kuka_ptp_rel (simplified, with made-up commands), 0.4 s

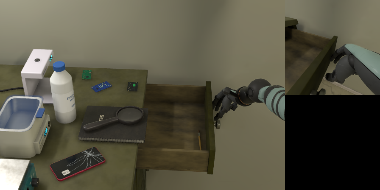R joints 85 4 67 -24 -28 31, 174 -459 774, 47 2 -88, 5 -100 0, 41, tips 15 18 125, 23 74 125, 5 76 125, -11 40 66, -27 38 59. Torso joints 413. Camera 321 820 1774, 7 -80 -59, -100 -8 -1

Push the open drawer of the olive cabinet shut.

PTP_REL {A1 -12.66, A2 2.72, A3 -3.18, A4 10.10, A5 1.67, A6 4.15}
GRIP(42.4)
